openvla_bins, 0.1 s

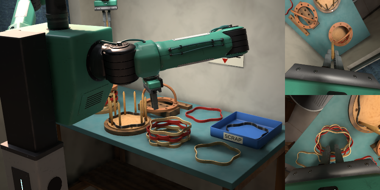R 52 45 1675, 15 93 33, -26 -29 92, 14. L -176 -354 2006, 5 95 32, -100 4 4, 9. Base. Camera 746, -4 -95 -32

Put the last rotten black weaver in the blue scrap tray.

115 120 139 128 130 130 31 128 128 128 128 128 128 1 128 128 128
